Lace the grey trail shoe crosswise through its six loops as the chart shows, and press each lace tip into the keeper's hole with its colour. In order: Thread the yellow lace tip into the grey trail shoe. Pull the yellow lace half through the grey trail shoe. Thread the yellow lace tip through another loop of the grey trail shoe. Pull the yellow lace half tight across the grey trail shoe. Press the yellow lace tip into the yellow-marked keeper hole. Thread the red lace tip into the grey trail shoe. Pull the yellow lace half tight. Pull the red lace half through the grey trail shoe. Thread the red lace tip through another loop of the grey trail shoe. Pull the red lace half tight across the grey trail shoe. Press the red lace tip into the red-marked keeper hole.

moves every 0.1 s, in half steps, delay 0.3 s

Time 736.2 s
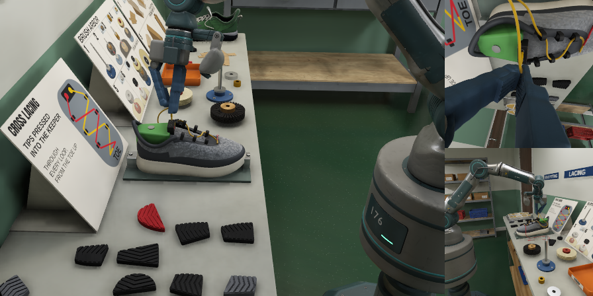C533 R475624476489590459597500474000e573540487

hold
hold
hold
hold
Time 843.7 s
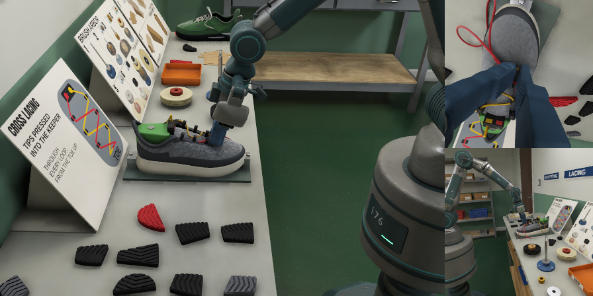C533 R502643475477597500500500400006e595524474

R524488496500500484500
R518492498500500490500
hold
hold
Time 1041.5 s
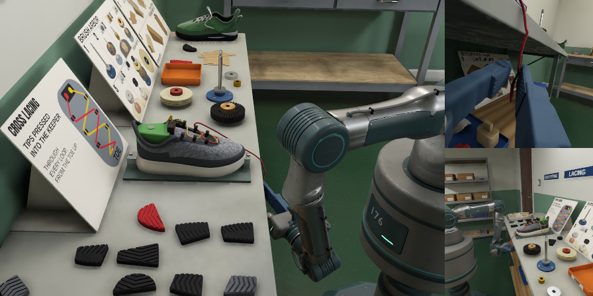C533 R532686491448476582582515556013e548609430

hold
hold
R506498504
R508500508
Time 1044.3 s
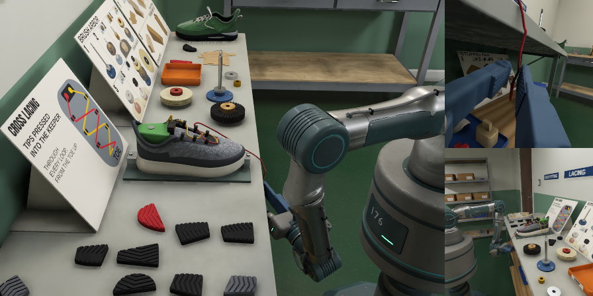C533 R533686492448476582582515556013e548609430

hold
hold
hold
hold
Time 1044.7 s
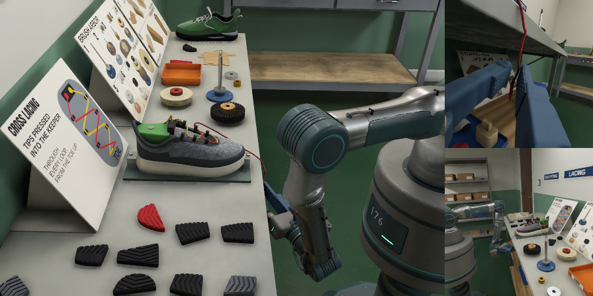C533 R533686492448476582582515556012e548609430

R500498500498500501506
hold
R503496501500500500500
R503498501
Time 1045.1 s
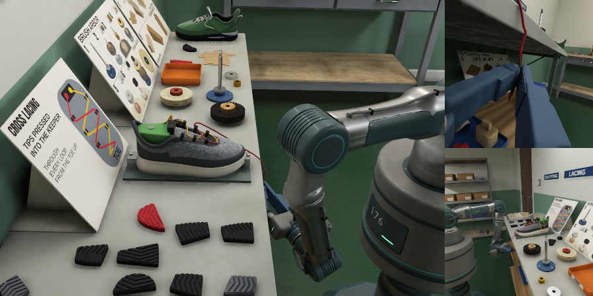C533 R533686492448476582582515556002e548609430

hold
R503498501
R503498503
R502498504
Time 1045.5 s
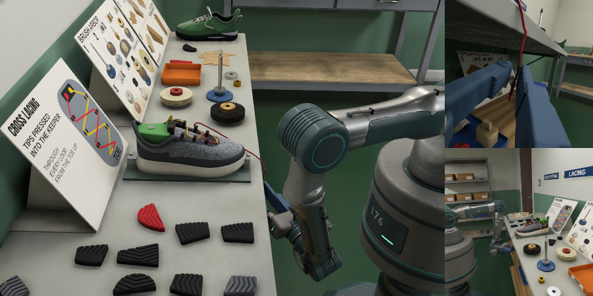C533 R533686492448476582582515556012e548609430

R500498504
R499496503
R500496500
hold
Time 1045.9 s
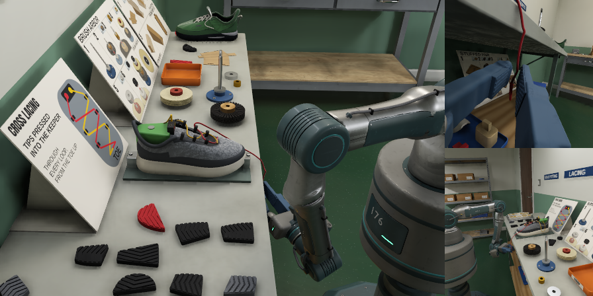C533 R533686492448476582582515556012e548609430

R500498500
R500498500
hold
hold
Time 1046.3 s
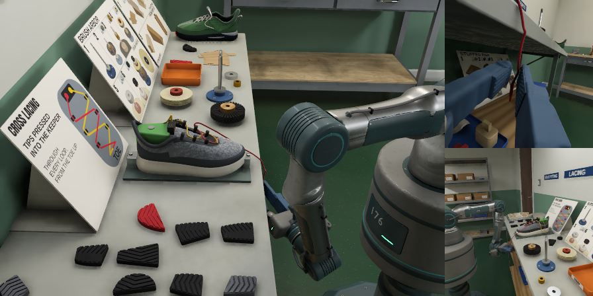C533 R533686492448476582582515556012e548609431

hold
hold
hold
hold
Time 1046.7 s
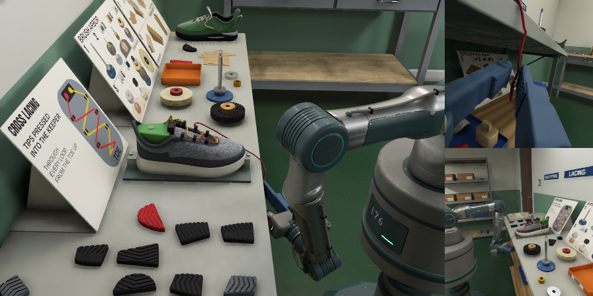C533 R533686492448476582582515556012e548609431

hold
hold
hold
hold
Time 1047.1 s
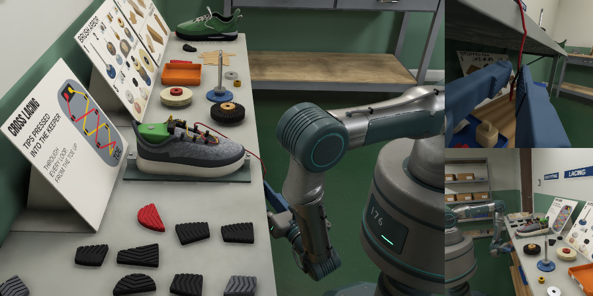C533 R533686492448476582582515556012e548609431

hold
hold
hold
hold
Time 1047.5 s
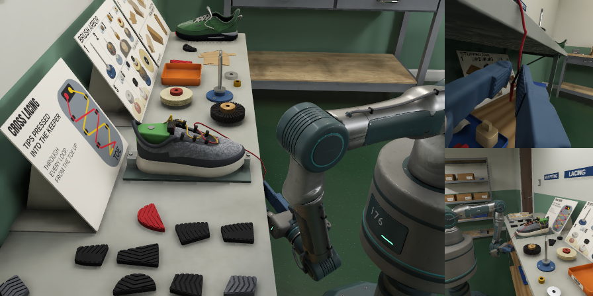C533 R533686492448476582582515556012e548609431

hold
R503498501500500500494
hold
hold
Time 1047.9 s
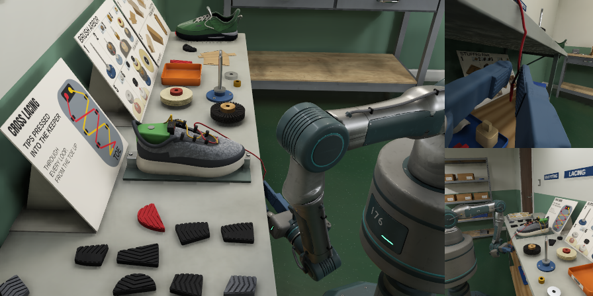C533 R533686492448476582582515556012e548609431

R500498500
hold
hold
R536476493
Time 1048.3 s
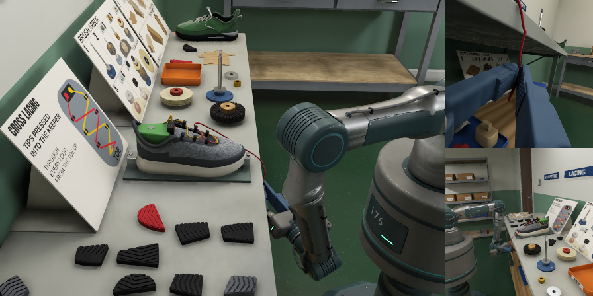C533 R533686492448476582582515556003e548609431

R565452485498502501500
R561430485491510504500
R540416492479518507500
R523406499471526508500
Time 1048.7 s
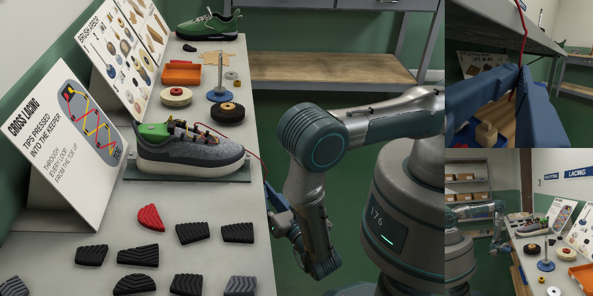C533 R535684492448476582582515556003e549608429

R511400502467532508500
R502398504462536509500
R496398504461536512500
R491398504460536510500
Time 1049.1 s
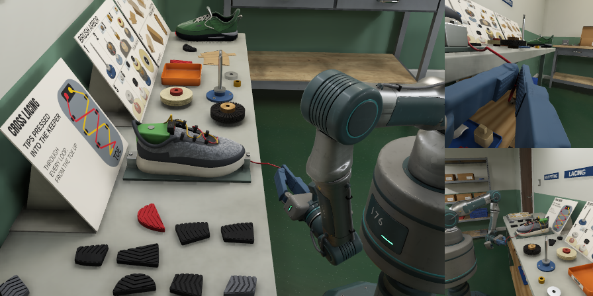C533 R545667489458486590586525544003e558583423

R486398503462536511500
R483400503461536512500
R483402502460536510500
R479402500462536510500
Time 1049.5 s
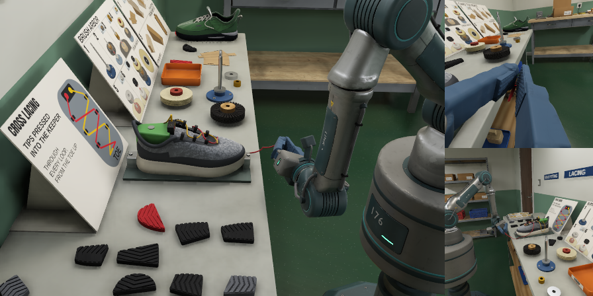C533 R544649490480508598591538516003e574546438

R473404497463534510500
R464408494470528510500
R455412493477524507500
R447416490480520506500
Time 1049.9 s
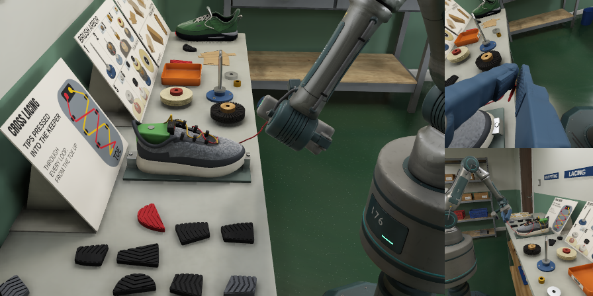C533 R540625490508541591586543473003e593527454

R444416489481520507500
R444416489482520506500
R443420487481518505500
R443424486481518505500
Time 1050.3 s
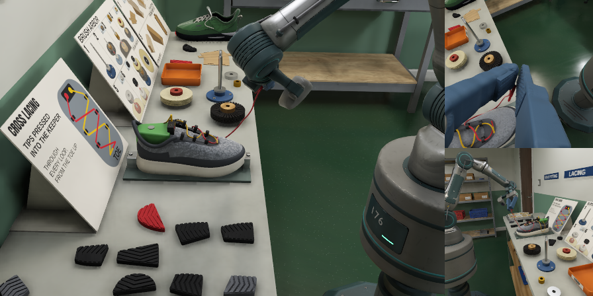C533 R530607488521560577576539449003e597524461

R451432481481520505500
R464454466478522506500
R477478449478522507500
R493504431477524506500
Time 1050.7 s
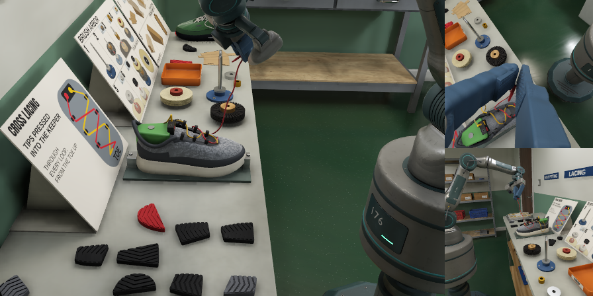C533 R517589484528573563566532433003e591527463

R505524416475524506500
R512532411472524507500
R512532416475524507500
R509520447483516504500
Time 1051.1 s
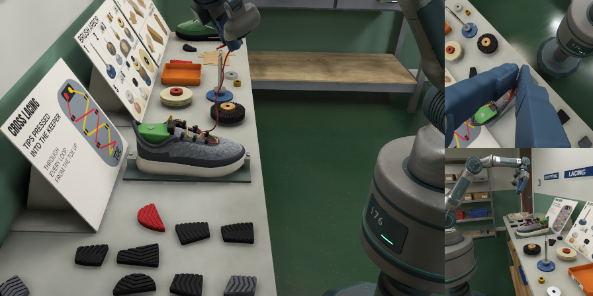C533 R511583476533582546555523420003e583532463

R503510480
hold
hold
hold
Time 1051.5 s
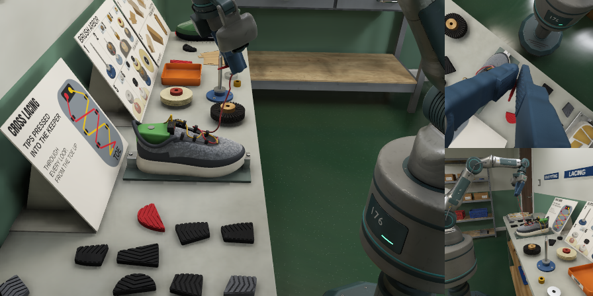C533 R513589458535591524539509408003e583532462

hold
R504498499
R504500499
hold
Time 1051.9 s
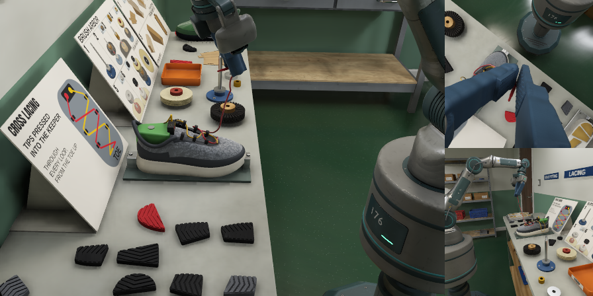C533 R513589458535591523538509408003e583532462

R503498499
hold
hold
hold
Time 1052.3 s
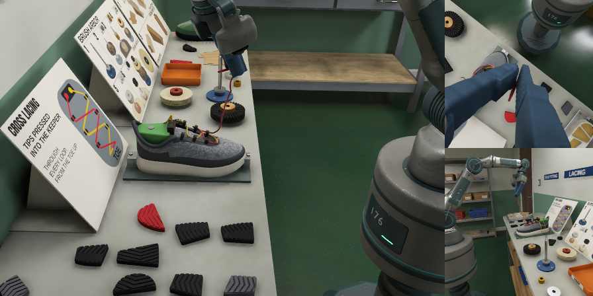C533 R513590458535591523538509408003e583532462

R472496477496484511500
R442496454492468523500
R434498445489460526500
R435500450489460526500
R437502458490466524500
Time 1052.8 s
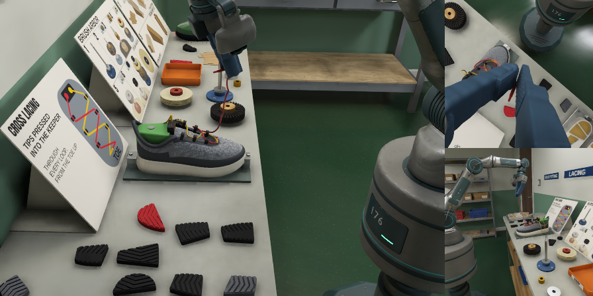C533 R509589455528593524545509411003e583532461

R435506464491470520500
R432512473494474518500
R432516478494478516500
R436516481493480516500
